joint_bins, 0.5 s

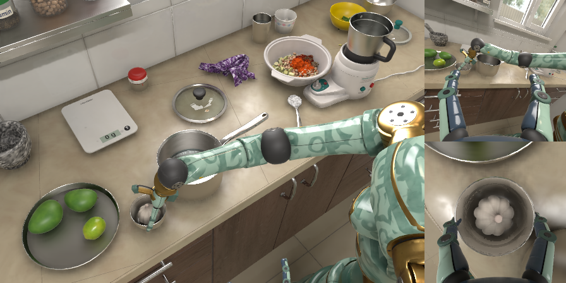R joints 63 7 -52 55 -142 74 -69, 565 -32 35, 40 10 -91, 25 -97 0, 83, tips 0 -49 95, 0 48 96. L joints -7 37 30 141 -71 62 -112, 293 159 245, 48 -87 -7, -85 -49 21, 83, tips 0 50 96, 0 -49 97. Torso joints 445. Camera 329 394 875, 11 -62 -78, -98 -18 0

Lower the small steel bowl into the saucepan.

128 128 128 128 128 128 128 210 128 139 131 128 109 131 128 128 128 128 128 128 128 255 128 128 128 128 128 128 128
